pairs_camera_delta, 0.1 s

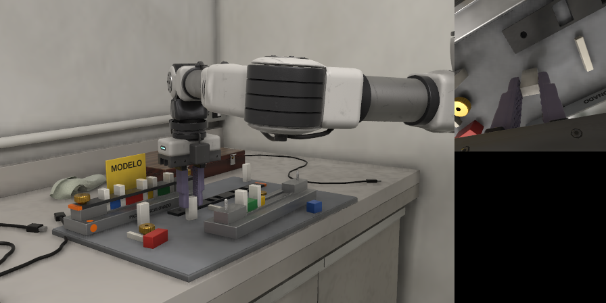R -69 92 1009, 1 98 18, 81 -12 58, 20. Camera 317, -2 -98 -18

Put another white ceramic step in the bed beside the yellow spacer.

grip=-10
